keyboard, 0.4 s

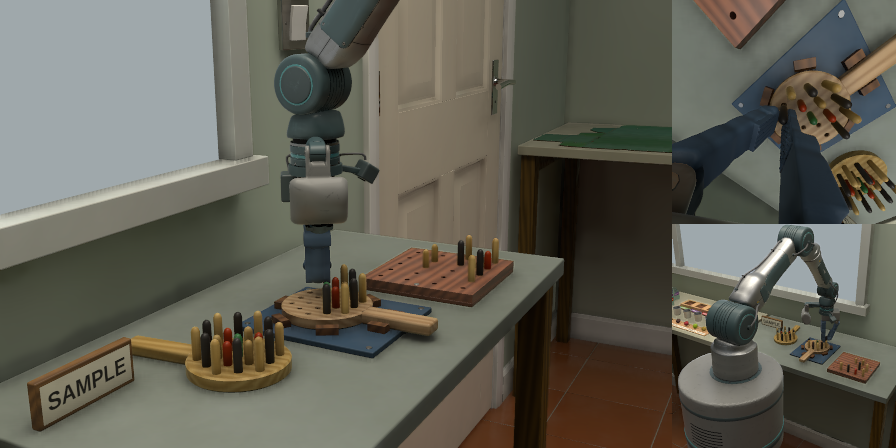R -30 327 1032, 0 100 -1, 6 -1 -100, 8. Base. Camera 1200, 0 25 97, 100 2 0

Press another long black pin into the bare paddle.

> f9 x8
